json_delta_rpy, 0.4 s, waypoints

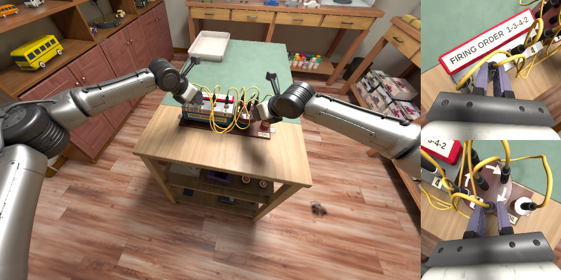R 688 -76 131, 51 35 -79, 57 -82 0, 22. L 702 161 149, 48 -41 -78, -63 -78 2, 14. Camera 232 15 531, 59 12 -80, 20 -98 0

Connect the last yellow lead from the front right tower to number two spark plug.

{"right": {"position": {"x": 0.5, "y": 0.6, "z": 0.4}, "rotation": {"roll": 0.1, "pitch": 0.0, "yaw": 0.0}, "grip": 0.23}, "left": {"position": {"x": 0.0, "y": 1.5, "z": 2.5}, "rotation": {"roll": 0.0, "pitch": -0.1, "yaw": 0.1}, "grip": 0.29}}
